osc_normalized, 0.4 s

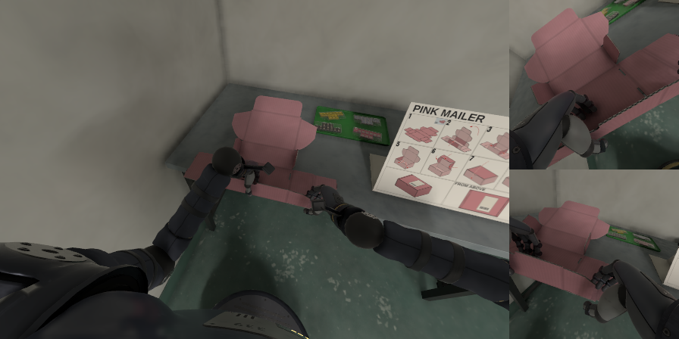R 464 -57 37, 12 44 -89, 99 -2 12, 32, tips 15 23 124, 21 70 125, 4 71 125, -12 71 122, -27 74 109. L 488 136 23, -13 -14 -98, -99 0 13, 59, tips 15 -11 124, 21 -81 125, 4 -87 124, -12 -78 121, -27 -80 110. Base. Head 16 51. Camera 122 21 585, 61 18 -78, 28 -96 0

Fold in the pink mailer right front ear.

[0.168, 0.087, -0.004, 0.009, -0.028, -0.014, 0.44, -0.001, 0.044, 0.000, 0.000, -0.019, 0.000, -0.001, -0.017, 0.000, 0.000, -0.017, 0.000, 0.000, -0.011, 0.000, 0.000, 0.000, 0.000, 0.000, 0.000, 0.000, -0.18, 0.000, 0.000, 0.000, 0.000, 0.000, 0.000, 0.000, 0.000, 0.000, 0.000, 0.000, 0.000, 0.000, 0.000, 0.000, 0.000, 0.000, 0.000, 0.000, 0.000]
